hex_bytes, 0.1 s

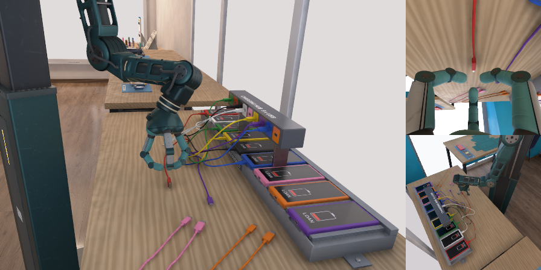R -71 367 693, 13 90 -42, 94 -25 -23, 27, tips 0 -22 136, 19 11 136, -18 11 136. Base. Camera 412, 2 36 93, 100 -4 0

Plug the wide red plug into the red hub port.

8287F082985887B80DE588007F2800800800800800800800800800800
